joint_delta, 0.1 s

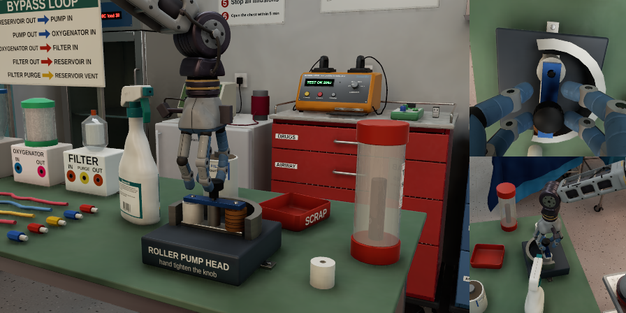R joints 29 6 115 0 59 -35, 653 -204 144, 0 -1 -100, 99 11 0, 28, tips 18 -22 147, 18 22 147, -18 24 148, -18 -24 147. Torso joints 416. Base. Camera -42 -624 352, 87 45 -20, 46 -89 0

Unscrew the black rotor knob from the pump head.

R507495506497503198500t500500500i500500500m500497499r500503499 B500500500
